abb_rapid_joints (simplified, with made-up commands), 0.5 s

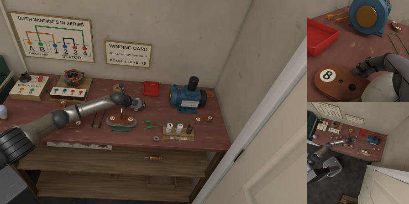R joints 39 44 -74 70 -43 49 -141, 46 -791 19, 31 -46 -83, -83 -56 0, 45, tips 12 9 105, 20 68 106, 5 65 106, -9 34 56. Torso joints 764. Base. Camera -467 -92 921, 36 -61 -71, -80 -60 12
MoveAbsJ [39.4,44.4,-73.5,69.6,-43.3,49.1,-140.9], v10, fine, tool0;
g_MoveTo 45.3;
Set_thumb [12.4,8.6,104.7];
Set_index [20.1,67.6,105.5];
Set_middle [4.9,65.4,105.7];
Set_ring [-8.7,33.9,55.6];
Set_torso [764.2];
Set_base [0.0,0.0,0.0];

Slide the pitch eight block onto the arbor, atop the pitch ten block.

MoveAbsJ [41.5,44.3,-76.2,71.6,-46.5,50.9,-137.6], v30, fine, tool0;
g_MoveTo 28.6;
Set_thumb [14.4,31.8,100.6];
Set_index [18.8,54.0,103.6];
Set_middle [4.9,57.0,103.0];
Set_ring [-8.7,33.9,52.4];
Set_base [0.1,0.0,0.0];
